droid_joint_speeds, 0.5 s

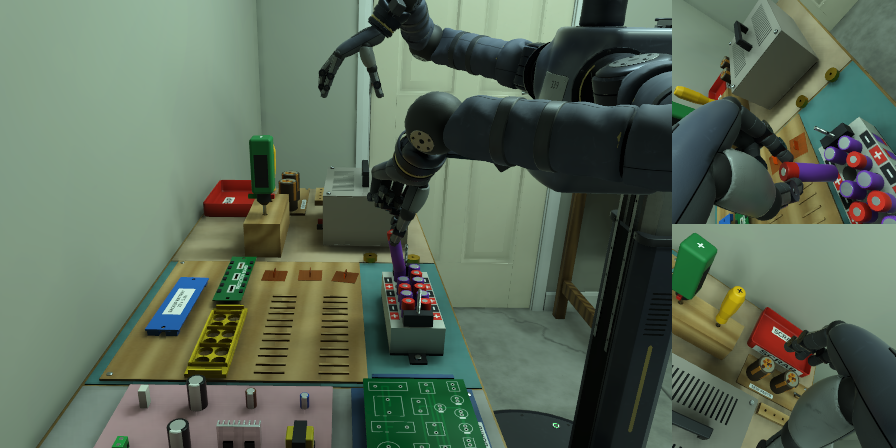R joints 100 47 -71 121 -106 98 -110, 485 -155 287, 0 0 -100, 100 0 0, 96, tips 15 -12 123, 21 106 124, 4 106 125, -13 107 122, -28 104 102. L joints 73 87 -75 124 117 -55 -63, 401 265 134, 22 -7 -97, -6 99 -8, 6, tips 14 -32 124, 16 -62 126, 7 -44 67, -10 -42 60, -22 -40 54. Torso joints 687. Base. Camera 443 1026 430, 6 -93 -35, -100 -6 1

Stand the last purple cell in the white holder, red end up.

[0.00, 0.00, 0.00, 0.00, 0.00, 0.00, 0.00, 0.00, 0.000, 0.000, 0.000, 0.000, 0.000, 0.000, 0.000, 0.000, 0.000, 0.000, 0.000, 0.000, 0.000, 0.000, 0.000, -0.05, -0.02, -0.02, -0.06, 0.10, 0.01, -0.07, 1.00, 0.000, 0.000, 0.000, 0.000, 0.000, 0.000, 0.000, 0.000, 0.000, 0.000, 0.000, 0.000, 0.000, 0.000, 0.000, 0.000, 0.000, 0.000, 0.000]
